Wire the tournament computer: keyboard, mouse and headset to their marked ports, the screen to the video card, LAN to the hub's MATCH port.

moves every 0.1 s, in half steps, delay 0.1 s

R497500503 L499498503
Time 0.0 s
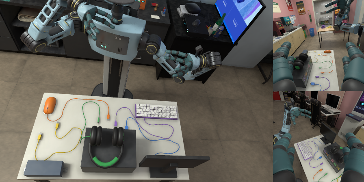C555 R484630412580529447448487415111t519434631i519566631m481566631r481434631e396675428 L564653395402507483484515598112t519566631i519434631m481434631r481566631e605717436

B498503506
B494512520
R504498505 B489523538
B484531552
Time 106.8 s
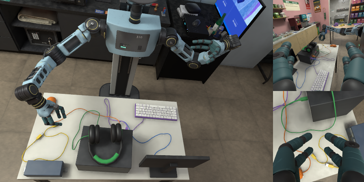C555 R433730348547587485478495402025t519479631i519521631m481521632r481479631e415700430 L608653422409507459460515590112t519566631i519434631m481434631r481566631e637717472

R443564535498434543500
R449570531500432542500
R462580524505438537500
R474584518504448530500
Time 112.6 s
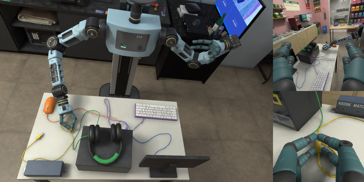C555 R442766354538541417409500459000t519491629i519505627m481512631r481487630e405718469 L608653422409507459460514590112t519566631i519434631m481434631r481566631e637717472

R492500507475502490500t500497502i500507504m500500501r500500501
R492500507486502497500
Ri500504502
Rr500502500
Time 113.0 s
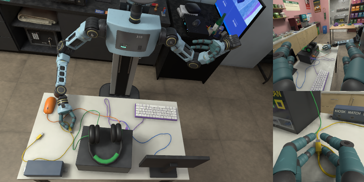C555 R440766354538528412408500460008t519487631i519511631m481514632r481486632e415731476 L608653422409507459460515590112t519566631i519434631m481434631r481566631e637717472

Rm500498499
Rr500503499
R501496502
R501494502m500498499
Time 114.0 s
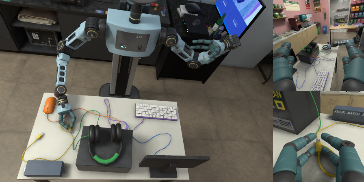C555 R440766354538528412408499461010t519487631i519513631m481514632r481486631e415730477 L608653422409507459460515590112t519566631i519434631m481434631r481566631e637717472

R500502500
hold
Rm500496498r500504498
R499500503
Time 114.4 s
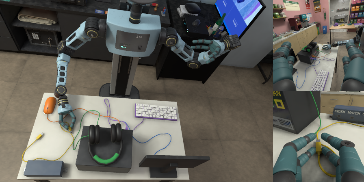C555 R440766354538528412408500461010t519487631i519513631m481514632r481487631e416731477 L608653422409507459460515590112t519566631i519434631m481434631r481566631e637717472

Rt500498500i500502500m500499500r500501500
Rt500491500i500510500m500481491r500518491
Rt500491500
Rm500482491
Rr500517491
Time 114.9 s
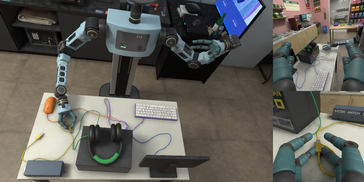C555 R440766354538528412408500461025t519479631i519521631m481512631r481488631e416731477 L608653422409507459460515590112t519566631i519434631m481434631r481566631e637717472

Rm500483491
hold
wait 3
R497478503
R496456508
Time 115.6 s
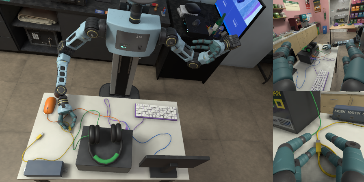C555 R440766354538528412408500461029t519478631i519523631m481512630r481488630e416731477 L608653422409507459460515590112t519566631i519434631m481434631r481566631e637717472

R495432510
R497420514
R504414516500504500500
R522414520497506499500e418344466
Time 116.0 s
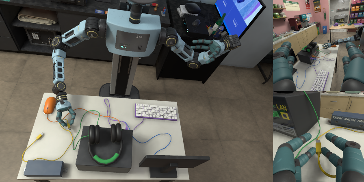C555 R439756356537528412408499461029t519478631i519523631m481512630r481488630e407721478 L608653422409507459460515590112t519566631i519434631m481434631r481566631e637717472

R550432527497516497500e439348448
R570454536499526498500e472410457
R579480542503538501500e501496474
R589496542503540503500
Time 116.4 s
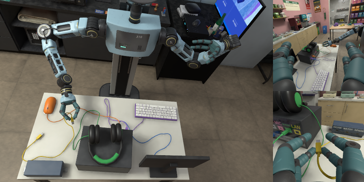C555 R447743360530526408405500469029t519478631i519523631m481512630r481488630e395697470 L608653422409507458460514590112t519566631i519434631m481434631r481566631e637717472

R594506530503538501500
R590508515502534499500
R578510500500528500500e582628479
R564510494500522500500
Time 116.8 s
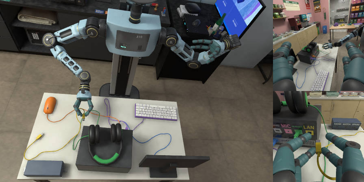C555 R463743365506528404400500493029t519478631i519523631m481512630r481488630e403714467 L608653422409507459460515590112t519566631i519434631m481434631r481566631e637717472

R539506497
R517500500
R503500501
hold
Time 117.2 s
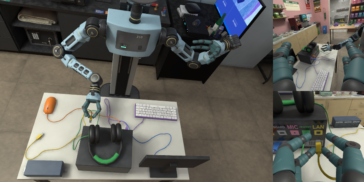C555 R472745364497528404400500503029t519478631i519523631m481512630r481488630e413727464 L608653422409507458460514590112t519566631i519434631m481434631r481566631e637717472

hold
hold
R499500503500502500500
Rt500485500i500517500
Rt500468500i500528501m500481490r500519490
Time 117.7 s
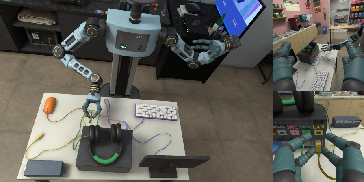C555 R471745364497528404400500503029t519478631i519523631m481512630r481488630e413727464 L608653422409507459460514590112t519566631i519434631m481434631r481566631e637717472

Rt500465500i500527500
R498498501t500467496i500527497
Rt500473494i500526494
Rt500480493i500521494
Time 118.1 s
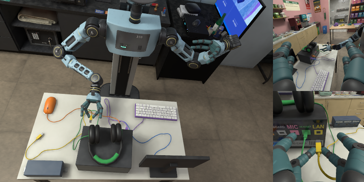C555 R471745364496528404400500504094t519441631i519551632m481512630r481488630e413727464 L608653422409507459460514590112t519566631i519434631m481434631r481566631e637717472

Ri500516495
Ri500512496
Rt500498499i500510496
Ri500510496
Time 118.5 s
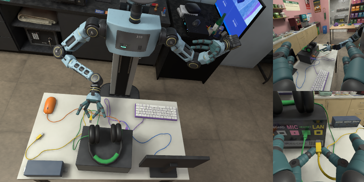C555 R471745364496528404400500504111t519421625i519573626m481512630r481488630e413727464 L608653422409507459460514590112t519566631i519434631m481434631r481566631e637717472

hold
hold
R498500484506502500500
R496498465511504500500
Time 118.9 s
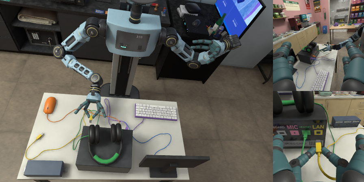C555 R471745364496528404400500504111t519420624i519583622m481512630r481488630e413727464 L608653422409507459460514590112t519566631i519434631m481434631r481566631e637717472

R496496455513504500500
R498498458511502500500
R499498468
R498498477
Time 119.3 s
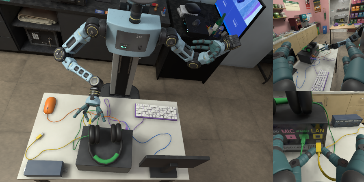C555 R471745357494534406400499506111t519420624i519583622m481512630r481488630e416728458 L608653422409507458460514590112t519566631i519434631m481434631r481566631e637717472

R498498484
R498498488
R499500490
R499500490
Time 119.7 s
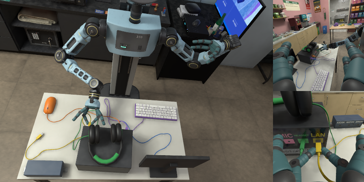C555 R471745353494535407400499506111t519420624i519583622m481512630r481488630e418729456 L608653422409507458460515590112t519566631i519434631m481434631r481566631e637717472

R499498490
hold
hold
R497500499
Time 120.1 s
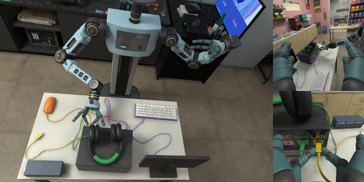C555 R471745352494535407400499506111t519420624i519583622m481512630r481488630e418729455 L608653422409507459460515590112t519566631i519434631m481434631r481566631e637717472

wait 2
R498500494
R497500492497500499500
R498502488496500499500
R497502486
R496502484496500501500
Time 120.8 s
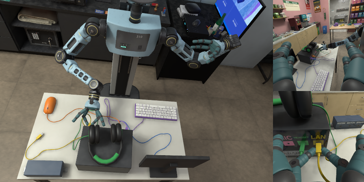C555 R471745351494535406400499506111t519420624i519583622m481512629r481488629e418729455 L608653422409507459460515590112t519566631i519434631m481434631r481566631e637717472

R496502484496500501500
hold
R497502486
R498500488497500499500
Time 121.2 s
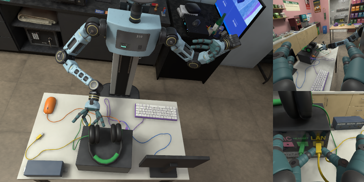C555 R471745350494534406400499506111t519420624i519583622m481512629r481488629e419729454 L608653423409507458460515590112t519566631i519434631m481434631r481566631e637717472

hold
hold
R497500499
R498500505
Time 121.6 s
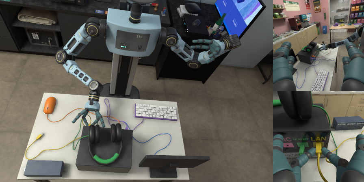C555 R471745350494533406400499506111t519420624i519583622m481512629r481488629e419729454 L608653423409507459460515590112t519566631i519434631m481434631r481566631e637717472

hold
hold
hold
hold
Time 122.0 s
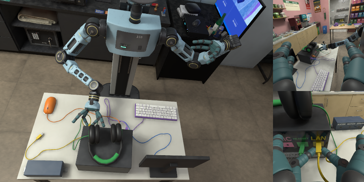C555 R471745350494533406400499506111t519420624i519583622m481512629r481488629e419729455 L608653422409507458460514590112t519566631i519434631m481434631r481566631e637717472

hold
Ri500505497m500500499r500500499
Rm500514499r500486499
Rm500513498r500487498
Rm500514499r500486499
Rm500502501r500498501
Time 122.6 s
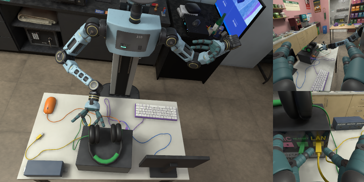C555 R471745350494533406400499506111t519420624i519588619m481521629r481479629e419729455 L608653422409507459460514590112t519566631i519434631m481434631r481566631e637717472

Rm500496502r500504503
Rm500494502r500511503
Rr500507503
Rr500502501
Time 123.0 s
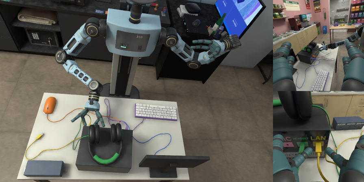C555 R471745350494533406400499506111t519420624i519588619m481522630r481479630e419729455 L608653422409507459460514590112t519566631i519434631m481434631r481566631e637717472

Rm500499501r500498500
hold
hold
R500496523t500524507i500466513m500506501r500493500
R500494547t500526507i500466512m500506500r500493500
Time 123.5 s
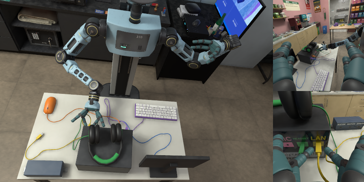C555 R471745350494533406400499506111t519420624i519588619m481520631r481481631e419729455 L608653422409507459460514590112t519566631i519434631m481434631r481566631e637717472

R502490570
R500486578t500514501i500485502
R501480574t500512500i500487500
R502478559503500501500t500511500i500488500
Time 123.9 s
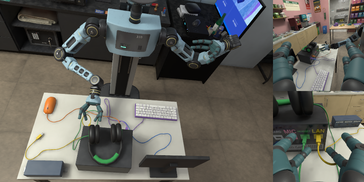C555 R471743361495533406400499506092t519447631i519555631m481526631r481475631e415728461 L608653422409507459460515590112t519566631i519434631m481434631r481566631e637717472

R500482536t500511500i500489500
Rt500511500i500488500
Rt500511500i500488500
Rt500512500i500488500
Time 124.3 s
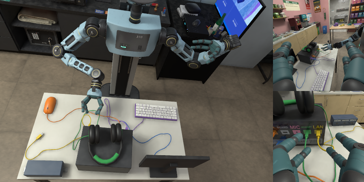C555 R472740368494534406400499505065t519461631i519542631m481526631r481474631e412726464 L608653422409507459460514590112t519566631i519434631m481434631r481566631e637717472

Rt500505500i500488500
Rt500505500i500495500
Rt500503500i500495500 B500499500
Rt500504499i500496499m500495499r500505499 B501492500
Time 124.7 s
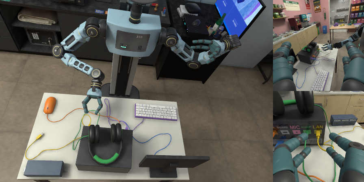C555 R472740368494534406400499506042t519471631i519530631m481526631r481474631e412726464 L608653422409507459460515590112t519566631i519434631m481434631r481566631e637717472

Rt500509498i500487497m500487497r500513497 B503478500
Rt500501500i500498500m500501500r500499500 B505463500
R487502500499500498500 B507452500
R489502500 B507445500
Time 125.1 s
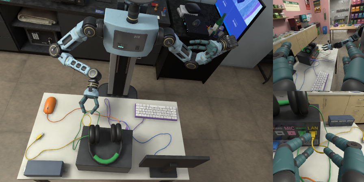C555 R464740367494534406400498506028t519478630i519522630m481519630r481481630e404726463 L601653421409507459460514590112t519566631i519434631m481434631r481566631e629717470

Rt500498500 B508443500
B507446500
B506454500
B504466500
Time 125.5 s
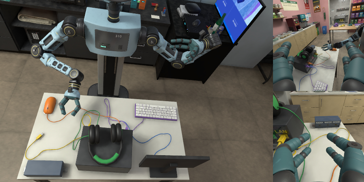C555 R439740363494534406400499506035t519474631i519525631m481526631r481474631e380726459 L574652417409507459460515590112t519566631i519434631m481434631r481566631e605717467

B503481500
hold
hold
hold
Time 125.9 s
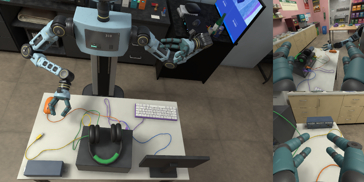C555 R428740362495533406400499505035t519474631i519526631m481526631r481474631e370727457 L564652415409508458460515590112t519566631i519434631m481434631r481566631e595717465

hold
hold
hold
hold
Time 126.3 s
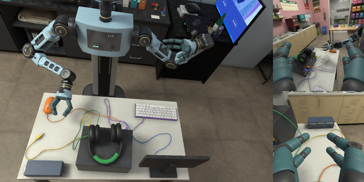C555 R430740362494533406400499506035t519474631i519526631m481526631r481474631e371726458 L566653416409507459460514590112t519566631i519434631m481434631r481566631e595717465

hold
R497496499493492509500t500504500i500495500m500496500r500505500
R492494496486482520500t500505500
R488492496483476529500i500496500m500496500
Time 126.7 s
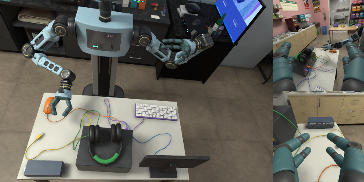C555 R430740361495532405400497504034t519475631i519525631m481526631r481475631e370726458 L566653415409507459460514590112t519566631i519434631m481434631r481566631e595717465

R488492496481472535500t500509497i500486495m500486496r500514495
R489492493479470537500t500501500i500499500m500498500r500501500
R489494493481466541500i500502501m500501501
R489494493482464545500
